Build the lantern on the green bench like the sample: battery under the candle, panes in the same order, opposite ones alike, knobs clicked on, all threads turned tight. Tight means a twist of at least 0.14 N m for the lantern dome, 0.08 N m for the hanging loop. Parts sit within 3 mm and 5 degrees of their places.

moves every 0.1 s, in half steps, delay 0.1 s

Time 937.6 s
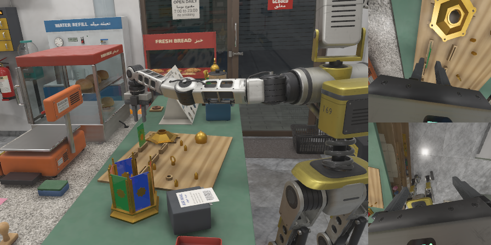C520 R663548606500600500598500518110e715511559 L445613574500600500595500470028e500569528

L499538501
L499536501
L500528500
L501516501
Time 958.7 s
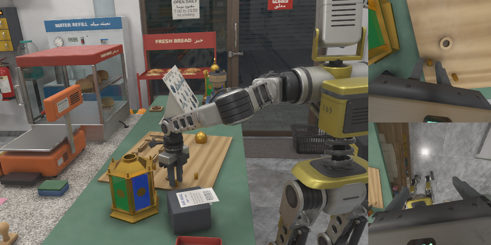C520 R663548606500600500598500518110e716510559 L485644491500600500562500578030e529559442

L500500500
L500500500500500500470
hold
hold
hold
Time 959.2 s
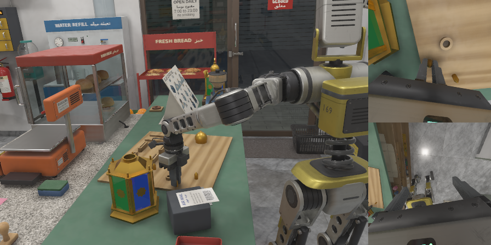C520 R663548606500600500598500518110e716510559 L485645491500600500562500578013e529559442

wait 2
L499478499
L496454498500498500500
L485428495500494500500e513484493
L472410490500490500500e510484496
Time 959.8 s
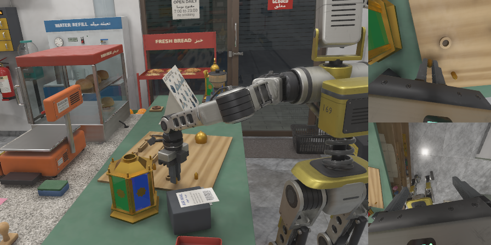C520 R663548606500600500598500518110e716510559 L485640490500600500562500578013e530557441

L460404485501486499500
L451404482501484499500
L446406482499480499500
L440410479497478500500e478480520
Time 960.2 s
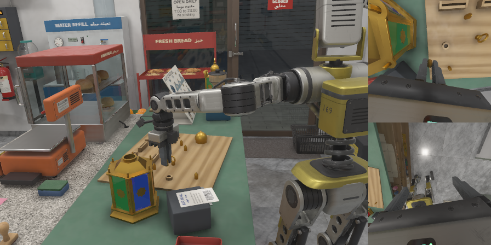C520 R663548606500600500598500518110e716510559 L477620487500600501554499584013e531553441

L432420476500476500500
L422434474500472500500
L411454471500468500500
L405474468499466501500
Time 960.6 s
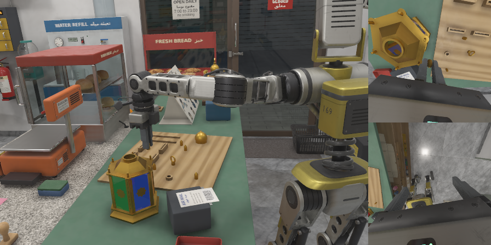C520 R663548606500600500598500518110e715511559 L462602482500600500537500593013e525548447

L402494465499466501500
L405508468499468501500
L429516476499476501500
L458520484497484503500
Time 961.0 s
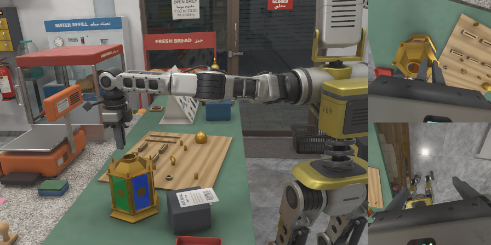C520 R663548606500600500598500518110e716511559 L442599475501600501513499599013e511549460

L481522491
L494520497
L499512499
L500504500
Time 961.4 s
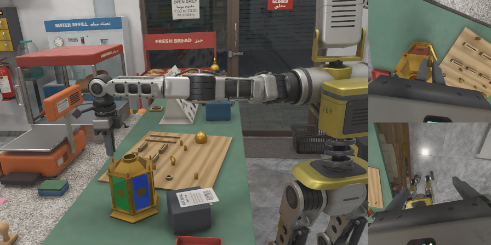C520 R663548606500600500598500518110e715511559 L436604473500600500506500600013e508552465

hold
hold
hold
L500502500
L500506500
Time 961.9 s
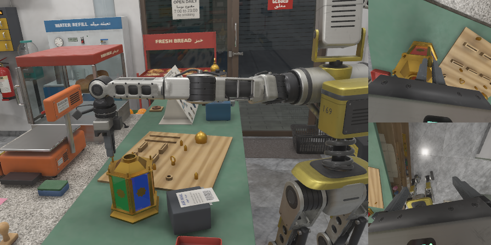C520 R663548606500600500598500518110e715511559 L436604473500600500506500600013e508552465

L500508500501500499500
L500510500
L500512500
L500510500
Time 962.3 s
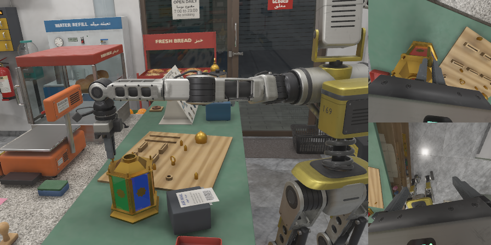C520 R663548606500600500598500518110e715511559 L436606473501600500506500600013e507552465

L500510500
L500510500
L500512500e502512496
L500512500
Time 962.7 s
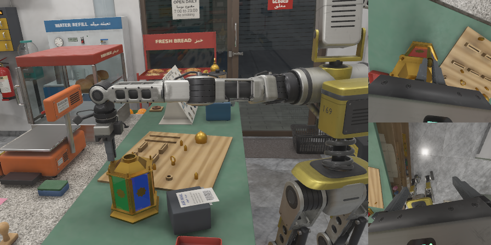C520 R663548606500600500598500518110e715511559 L436608473501600500506500600013e507553465

L500512500500500500500
L500516500
L499520501
L499522501
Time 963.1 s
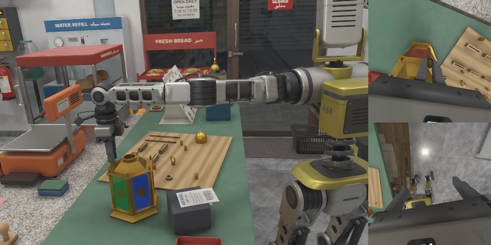C520 R663548606499600500598501518110e716511559 L436609473500600500506500600013e508554464

L499516501
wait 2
L497510500
L497506500
L497504500
L499500501
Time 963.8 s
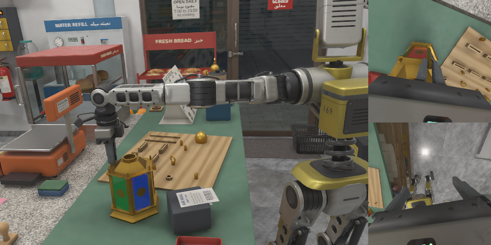C520 R663548606499600500598501518110e716511559 L436610473500600500506500600013e508555464

hold
hold
hold
L499500499500500500510
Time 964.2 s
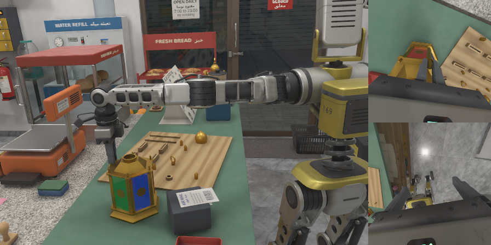C520 R663548606500600500598500518110e715511559 L436610473500600500506500600013e508555464

L499500499500500500509
L500500500
hold
L500492500
L500476500
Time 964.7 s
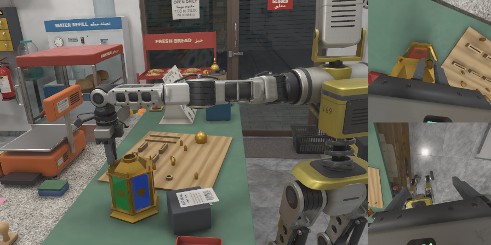C520 R663548606500600500598500518110e715511559 L436610473500600500506500600023e508555464

L503462506
L508452514500502500500
L520464539500506500508
L537490570500510500500
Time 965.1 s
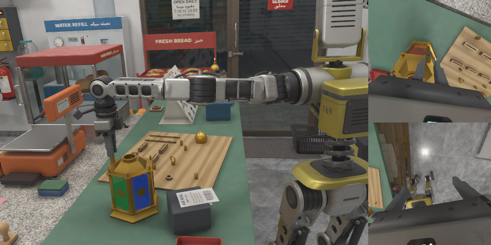C520 R663548606500600500598500518110e715511559 L437603475500600500507500600022e508552464

L549518588500512500500
L550540590500512500500e508510485
L546556588500512500500
L543564585501510499500
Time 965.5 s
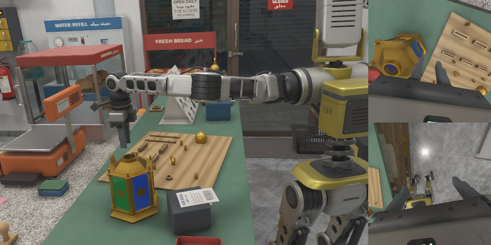C520 R663548606500600500598500518110e715511559 L446605492500600500515500599030e511550460

L544566584501510499500
L544566584500512500500
L543566580500512500500
L542566578501510499500
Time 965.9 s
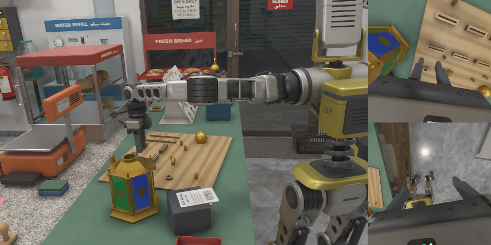C520 R663548606500600500598500518110e715511559 L455619510500600499523501597030e509553463

L533556562501508499500
L518540535
L508524512501502501500
hold
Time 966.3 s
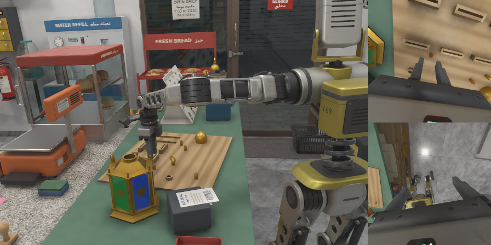C520 R663548606500600500598500518110e715511559 L462631523500600500529500596030e505555469

hold
hold
hold
hold
L499514501
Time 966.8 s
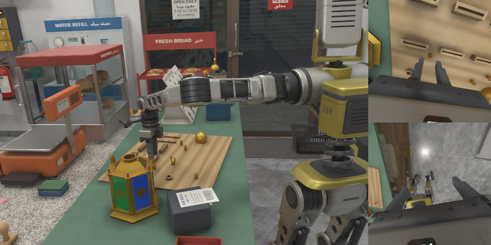C520 R663548606500600500598500518110e715511559 L463633524500600500529500596030e505555469

L499528501e494512508
L499538501
L499542501
L500540500
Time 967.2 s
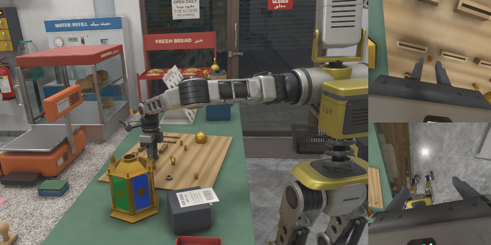C520 R663548606500600500598500518110e715511559 L462639524500600500529500596030e504557471

L501532499
L501518501
L500506500
hold
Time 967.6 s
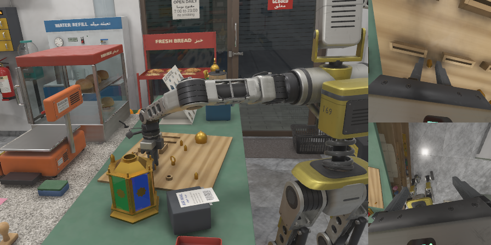C520 R663548606500600500598500518110e715511559 L462645524500600500529500596030e502558473

L500500500500500500470
L500500500
hold
hold
hold
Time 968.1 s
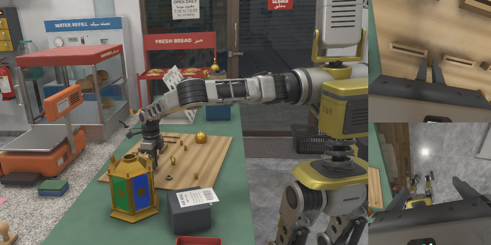C520 R663548606500600500598500518110e715511559 L462645524500600500529500596013e502558473

hold
L500484500
L499466499
L495448488500498500500
L491434476500494500500
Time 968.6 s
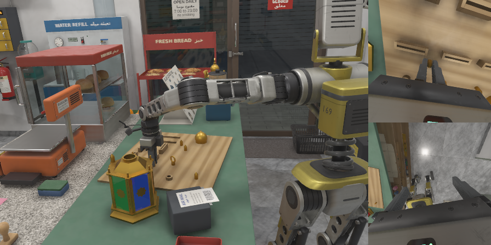C520 R663548606500600500598500518110e715511559 L462640523500600500529500596013e503557472

L484426453500490500500e523488460
L476424435499488499500
L471424427499488499500
L471426424500488500500
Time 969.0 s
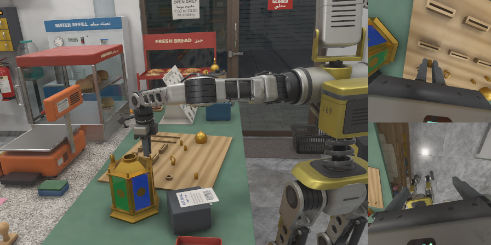C520 R663548606500600500598500518110e715511559 L458624512500600500522500598013e508554464

L471426424500486500500
L471426424500486500500
L468434421500484500500e512492486
L467444414499484499500
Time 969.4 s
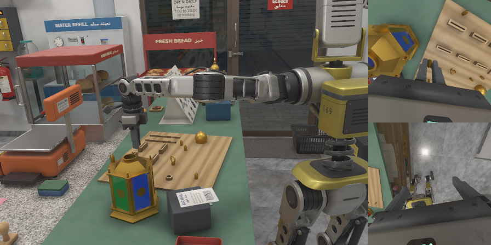C520 R663548606500600500598500518110e716511559 L452607495500600501512499599013e513549458

L464456408499484499500
L463466404499482501500
L462478402499482501500
L460494401499482501500
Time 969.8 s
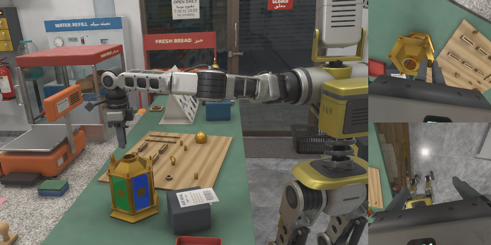C520 R663548606500600500598500518110e716511559 L444598475500600501498499600013e514548457

L463516409499482501500
L469532422499486501500
L482532454499492501500
L491524484
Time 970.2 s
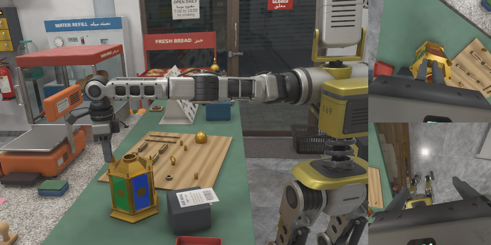C520 R663548606500600500598500518110e716511559 L437602457500600501487499599013e509551462

L496514498
hold
hold
hold
hold
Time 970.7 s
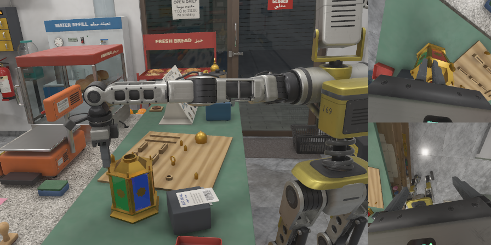C520 R663548606500600500598500518110e716511559 L436604456500600500486500599013e508553463

L501502501
L503504500501500499500
L503508500
L500510500
L500510500
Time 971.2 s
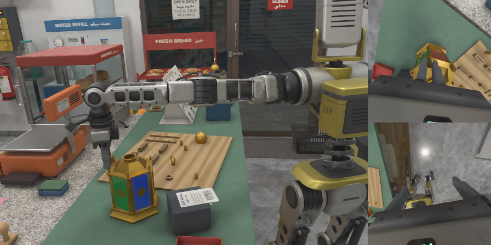C520 R663548606500600500598500518110e716511559 L437606456500600501486499599013e509553463

L500510500
L500510500
L500510500
L500512500
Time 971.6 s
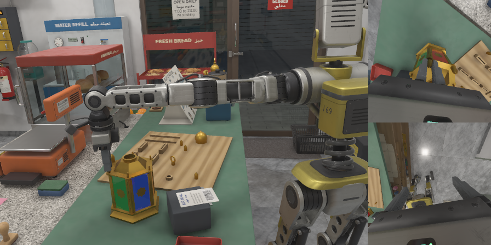C520 R663548606500600500598500518110e716511559 L437608456500600501486499599013e509554463

L500510500
L500514500
L500518500
L500520500
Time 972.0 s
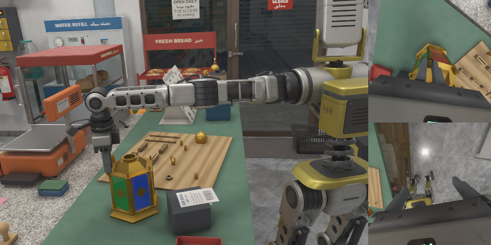C520 R663548606499600500598501518110e716511559 L437609456500600501486499599014e509555462

L499520501
hold
L497502500500500500500
hold
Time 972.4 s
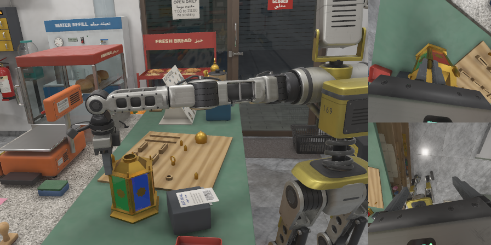C520 R663548606499600500598501518110e716511559 L437610456500600500486500599013e509556462

hold
hold
hold
hold
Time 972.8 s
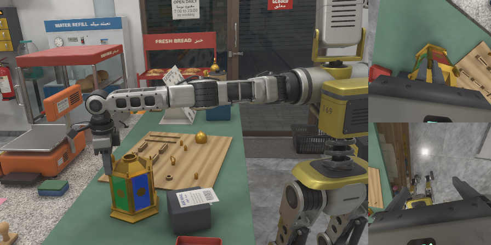C520 R663548606500600500598500518110e716511559 L437610456500600501486499599013e509555462

L500500500500500500510
L500500500500500500509
hold
L500490500
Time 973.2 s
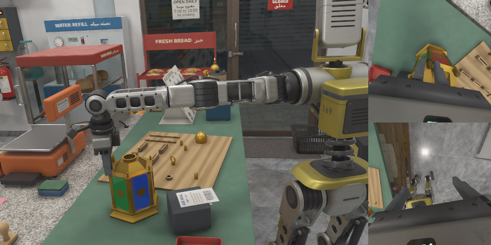C520 R663548606500600500598500518110e715511559 L437610456500600501486499599022e509555462

L500474500
L506460503500502500500
L514450509500506500508
L530458521500514500500
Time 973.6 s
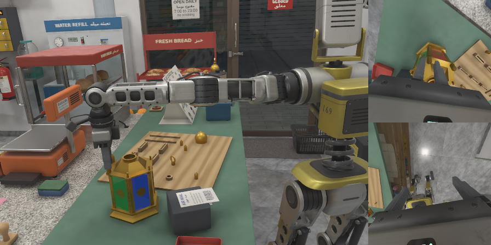C520 R663548606500600500598500518110e715511559 L438604456500600501487499599023e509553462

L552478536500524500500
L569492545500532500500
L581496553501538499500
L589498562501542499500e560492450
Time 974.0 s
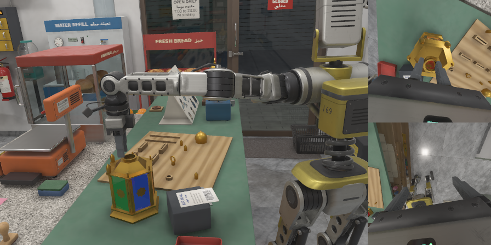C520 R663548606500600500598500518110e715511559 L450599464499600500507500600030e519546452

L595506565501542499500e557498456
L595518565501542499500e548504464
L589534562501542499500e539508472
L587550559500540497500e531514477
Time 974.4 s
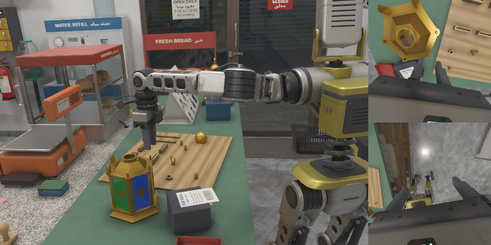C520 R663548606500600500598500518110e716510559 L470601478499600500538500593030e531545443

L581562556500538497500e519536480
L573564550501534499500e511570479
L548546535501522499500e502576485
L525522518501512499500e502556490
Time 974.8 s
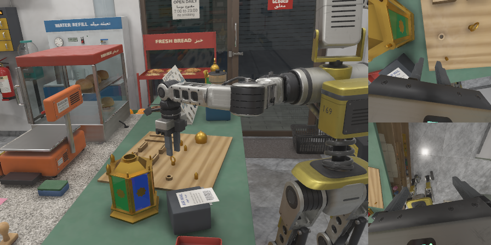C520 R663548606500600500598500518110e715511559 L486614489500600500561500580030e536553438

Re500502500 L515514511501508499500e500538497
L512512508500506500500e500536497
L511510509500506500500e499544501
L511510509500506500500e497564506
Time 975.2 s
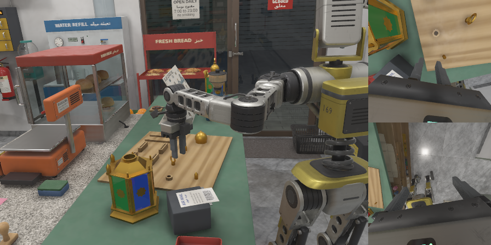C520 R663548606500600500598500518110e716511560 L489617492500600500565500576030e536564437

L511512509e498576507
L511512509500506500500e500506500
Re497504500 L511512509500508500500e500408494
L514510509e500372500
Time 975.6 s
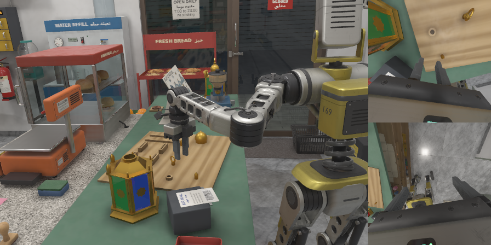C520 R663548606500600500598500518110e715511559 L491619493500600500568500573030e536573437

L514510509500504500500e500408506
L517516509500506500500e498450507
L534534523500516500500e494478508
L555552536500526500500e486500508
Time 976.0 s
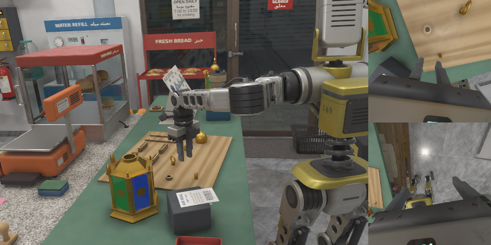C520 R663548606500600500598500518110e716510559 L495623496500600500572501569030e536553438

L547552530501522499500
L523536517503510500500
L508520506
hold
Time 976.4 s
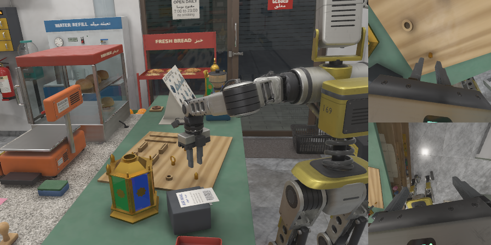C520 R663548606500600500598500518110e716510559 L503633501500600500580500560030e533554440

hold
hold
hold
L499512501
L499526501
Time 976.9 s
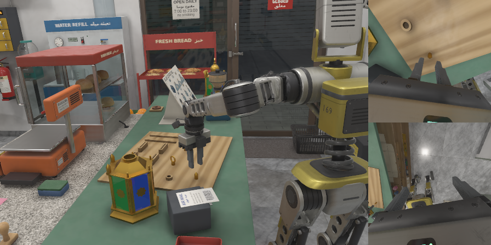C520 R663548606500600500598500518110e716510559 L503633502500600500580500560030e533554440

L500538500
L501542501
L500540503e480500513
L500532500e478488520
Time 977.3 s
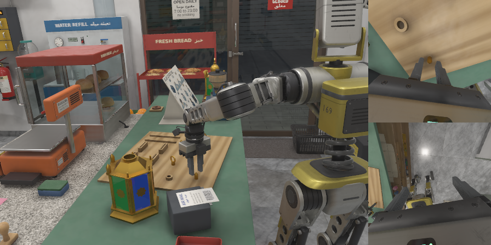C520 R663548606500600500598500518110e716510559 L504641502500600500580500560030e530555441

L501518499
L500504500
hold
L500500500500500500470
L500500500
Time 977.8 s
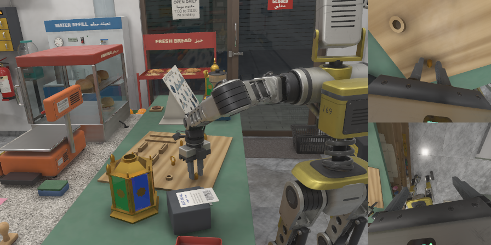C520 R663548606500600500598500518110e715511559 L503645502500600500580500560030e527554444

hold
hold
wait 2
L496480498
L487456495
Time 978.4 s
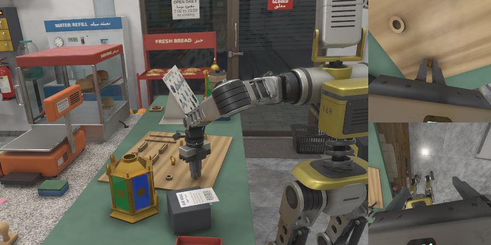C520 R663548606500600500598500518110e715511559 L503645502500600500580500560013e527554444

L462440486
L433432474e516490491
L418428470e507496496
L415426469e497490506
